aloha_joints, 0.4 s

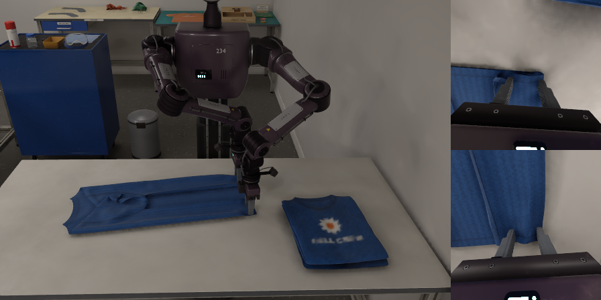R joints 72 -15 -117 91 -68 -19 97, 234 111 817, 1 0 -100, -99 -16 -1, 40. L joints 72 34 -104 90 -66 -15 64, 443 145 817, 0 0 -100, 99 16 0, 47. Torso joints 803. Base. Camera 1639 37 1753, -87 1 -50, 1 100 1
[1.253, 0.585, -1.815, 1.568, -1.147, -0.261, 1.117, 0.43, 1.257, -0.253, -2.049, 1.593, -1.180, -0.326, 1.695, 0.36, 0.803, 0.000, 0.000, 0.000]

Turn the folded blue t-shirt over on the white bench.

[1.247, 0.589, -1.818, 1.582, -1.141, -0.278, 1.125, 0.34, 1.257, -0.252, -2.047, 1.577, -1.179, -0.309, 1.677, 0.35, 0.803, 0.000, 0.000, 0.000]
